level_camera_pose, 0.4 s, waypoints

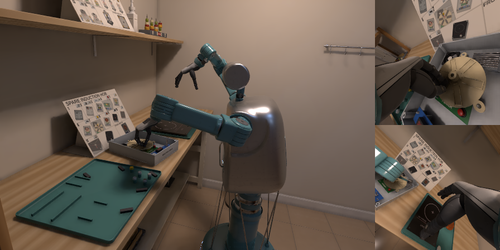R 7 200 1270, 0 100 0, -96 0 27, 96, tips 15 -12 123, 21 106 124, 4 106 125. L -205 471 1067, -2 100 -1, 87 3 48, 9, tips 16 -32 124, 24 -57 125, 7 -56 126. Base. Camera 529, 2 32 95, 100 -6 0
R502550567500600500404500527096t500500500i500500500m500500500 L449618517498600499587503548009t500500500i500500500m500500500 B500500500

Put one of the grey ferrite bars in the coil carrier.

L449619517499600498588502548000t500493498i499503499m500503498
